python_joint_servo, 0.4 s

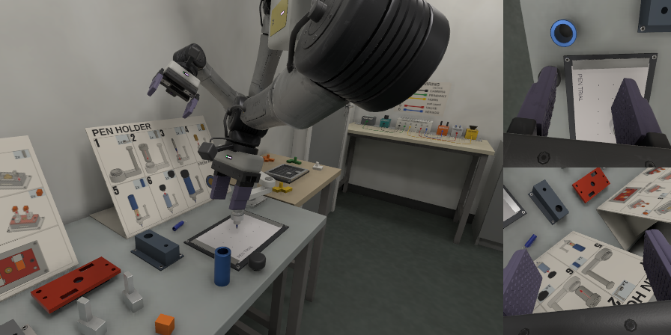R joints 6 8 -33 126 38 -82 107, 363 34 341, 21 74 -64, 80 24 55, 94. L joints 18 60 -84 132 10 -82 -59, 216 272 170, 22 16 -96, 62 -79 1, 52. Torso joints 597. Base. Camera 243 810 418, -13 -94 -31, -99 11 6
right.servo_j([0.101, 0.138, -0.573, 2.192, 0.668, -1.424, 1.861])
right.gripper.move(0.094)
left.servo_j([0.317, 1.046, -1.464, 2.297, 0.174, -1.426, -1.032])
left.gripper.move(0.052)
torso.move(0.597)
base.move(0.000, 0.000, 0.000)

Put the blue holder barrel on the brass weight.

left.servo_j([0.246, 1.111, -1.299, 2.095, 0.509, -1.137, -0.707])
left.gripper.move(0.056)
